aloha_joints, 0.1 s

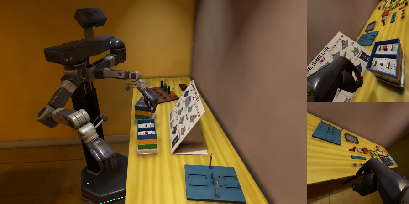R joints 74 64 -61 71 59 -64 -6, 548 -538 173, 8 -1 -100, 98 -16 8, 12, tips 15 28 124, 15 66 125, 6 43 74, -10 40 66, -22 39 60. L joints -88 82 94 100 -60 -48 -33, 490 -47 175, 12 -1 -99, -97 20 -11, 4, tips 15 -33 124, 16 -59 125, 7 -45 62, -10 -43 56, -22 -42 51. Torso joints 657. Base. Camera 998 -1000 795, -41 79 -46, 89 45 -2
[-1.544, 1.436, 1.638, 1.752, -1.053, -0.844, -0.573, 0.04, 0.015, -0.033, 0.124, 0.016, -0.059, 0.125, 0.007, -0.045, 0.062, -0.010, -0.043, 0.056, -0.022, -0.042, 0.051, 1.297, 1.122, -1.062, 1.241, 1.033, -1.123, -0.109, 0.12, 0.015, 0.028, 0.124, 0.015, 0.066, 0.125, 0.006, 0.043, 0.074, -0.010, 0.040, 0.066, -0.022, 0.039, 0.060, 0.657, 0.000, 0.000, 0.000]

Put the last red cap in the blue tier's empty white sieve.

[-1.568, 1.452, 1.607, 1.608, -1.253, -0.798, -0.308, 0.00, 0.016, -0.046, 0.120, 0.018, -0.047, 0.121, 0.007, -0.045, 0.062, -0.010, -0.044, 0.055, -0.022, -0.042, 0.051, 1.297, 1.121, -1.062, 1.240, 1.033, -1.123, -0.110, 0.13, 0.015, 0.027, 0.125, 0.015, 0.065, 0.125, 0.006, 0.043, 0.075, -0.010, 0.041, 0.065, -0.021, 0.039, 0.060, 0.657, 0.000, 0.000, 0.000]
